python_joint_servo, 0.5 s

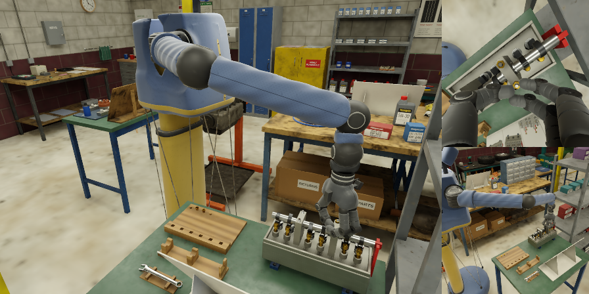R joints 91 34 -109 66 -73 8 150, 938 -362 175, 0 1 -100, 89 -46 -1, 0, tips 0 -13 159, 15 16 162, -15 -1 156. Torso joints 887. Camera 1124 -1098 763, -59 70 -41, 77 64 -2
arm.servo_j([1.585, 0.601, -1.905, 1.153, -1.271, 0.143, 2.619])
arm.gripper.move(0.000)
arm.move_thumb(0.000, -0.013, 0.159)
arm.move_index(0.015, 0.016, 0.162)
arm.move_middle(-0.015, -0.001, 0.156)
torso.move(0.887)

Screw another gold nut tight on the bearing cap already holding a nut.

arm.servo_j([1.584, 0.597, -1.906, 1.147, -1.271, 0.144, 2.618])
arm.gripper.move(0.004)
arm.move_thumb(0.000, -0.017, 0.160)
arm.move_index(0.015, 0.019, 0.162)
arm.move_middle(-0.015, 0.003, 0.157)
